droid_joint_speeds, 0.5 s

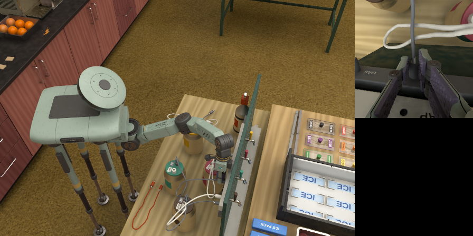R joints 2 115 73 56 70 109 133, 700 -361 327, -5 -18 -98, 35 92 -18, 16. Torso joints 538. Base. Camera 510 -1275 1822, 0 67 -75, 100 -4 -4

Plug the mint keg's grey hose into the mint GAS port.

[0.00, 0.01, 0.00, 0.00, 0.00, 0.00, 0.00, 1.00, 0.000, 0.000, 0.000, 0.000]
